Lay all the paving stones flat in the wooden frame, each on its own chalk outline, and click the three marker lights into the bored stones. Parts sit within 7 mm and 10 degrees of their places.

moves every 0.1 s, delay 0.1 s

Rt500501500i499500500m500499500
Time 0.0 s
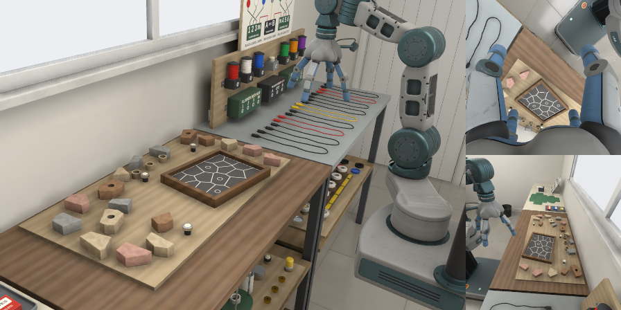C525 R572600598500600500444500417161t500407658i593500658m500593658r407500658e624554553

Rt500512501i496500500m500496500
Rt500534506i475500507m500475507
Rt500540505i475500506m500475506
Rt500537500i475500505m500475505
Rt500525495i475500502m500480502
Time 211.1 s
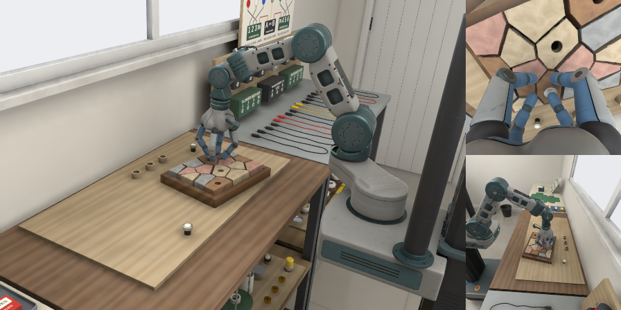C525 R495657596496600501402496520033t500471658i529500657m500524653r471500657e557559571

Rm500510507
Rm500511507
Rm500514508
Rm500515508
R503511499m500516508
R503498499m500517508
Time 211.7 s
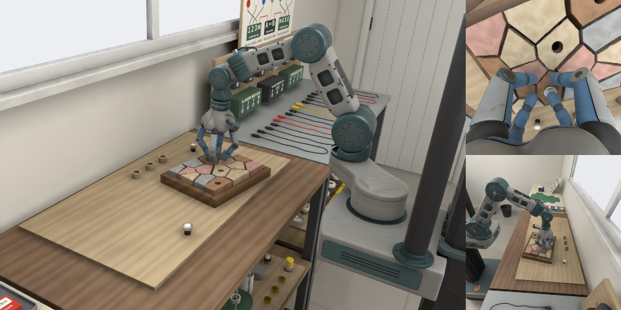C525 R495658596496600501402496520033t500471658i529500657m500523655r471500657e557560571

R502485500m500518507
R497478505m500516505
R494477512500499499500m500498498
R487486524501497500500m500491496
R481496536502496500500m500490496
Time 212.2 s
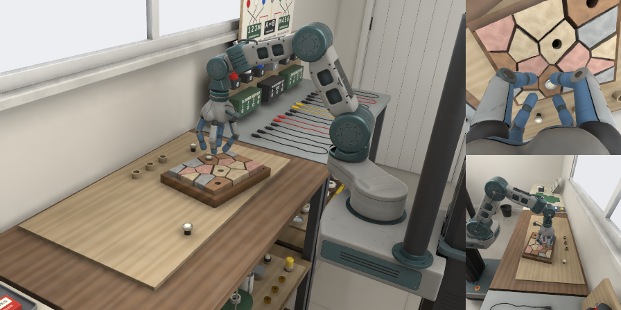C525 R495650598499600500402499520049t500471658i529500657m500540662r471500657e557559571

R477502542502496501500m500494497
R476505545502496501500
R476509546502496502500
R476514545502496502500
R479518540503496502500
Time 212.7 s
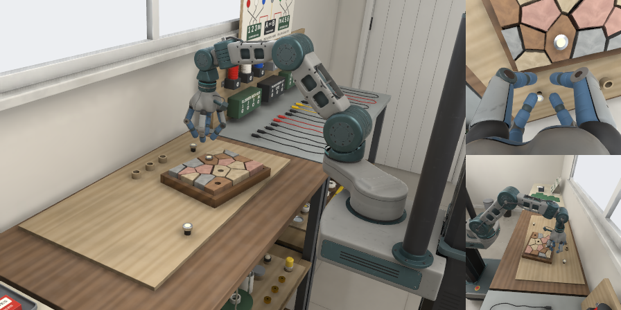C525 R484651620498600502401497512039t500471658i529500657m500529658r471500657e545570581

R482519532503497502500
R487516522502498501500
R492512514501499501500
R496507507501499501500
hold
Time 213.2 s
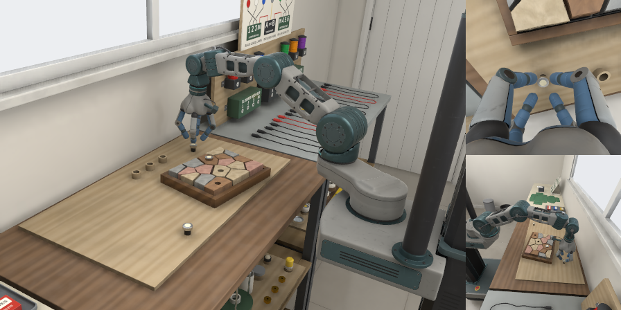C525 R475659635496600504400496507039t500471658i529500657m500529658r471500657e535585589

hold
hold
R499506500
R499511500
R499515500
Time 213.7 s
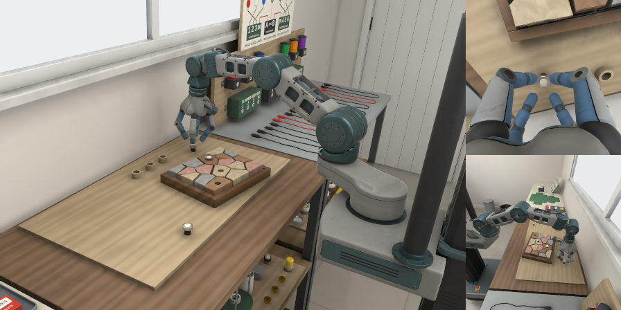C525 R475661636495600505400495507039t500471658i529500657m500529658r471500657e535585589

R499515501
R500513501
R500509500
hold
hold
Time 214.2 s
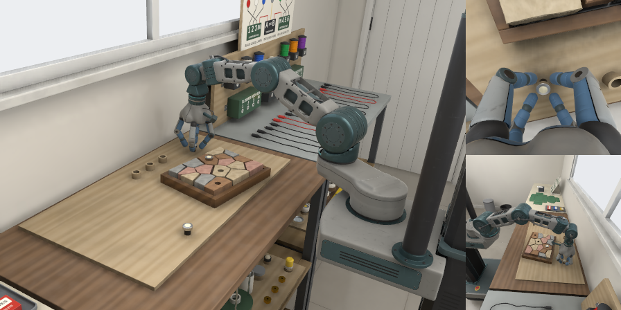C525 R475668636495600505400495507039t500471658i529500657m500529658r471500657e534588589

hold
Rt500506500i496500501m500495500r505500500
hold
Rt500506500i496500500m500495500r505500500
Rt500506500i494500500m500495500r505500500
Rt500506500i494500500m500495500r505500500
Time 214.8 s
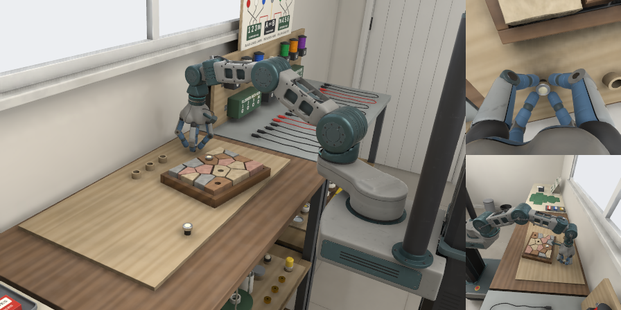C525 R475668636495600505400495507029t500477658i526500658m500525658r475500657e534588589

Rt500506500i495500500m500495500r505500500
Rt500500499i494500500m500500499r500500499
Rt500506497i494500497m500492497r507500497
Rt500513493i483500491m500481490r518500491
Rt500517492i479500488m500476488r523500488
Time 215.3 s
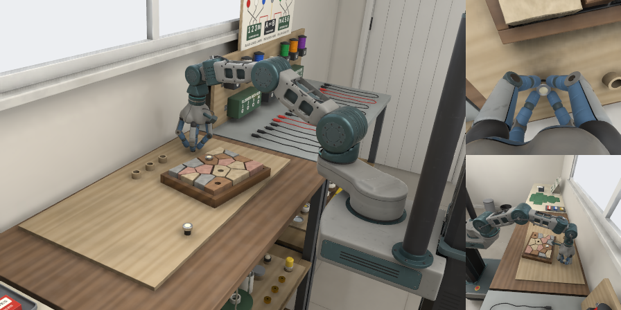C525 R475668636495600505400495507023t500481658i520500658m500523658r478500658e534588589

hold
Rt500515493
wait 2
R500493500
R500485499
R503477494
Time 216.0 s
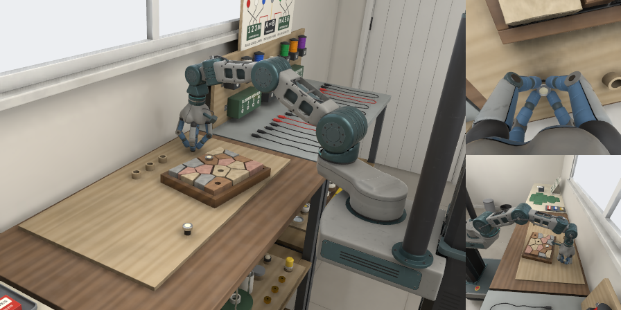C525 R475666636495600505400495507021t500482658i519500657m500522658r479500657e534587589

R507474485500499500500e512479492
R513474471500498500500e521469486
R519477459499496499500t500515492i479500488m499476487r523500488
R522483450499495499500t500517491i476500486m499473485r526500486
R523489446499495499500t500519490i474500484m499470483r528500484
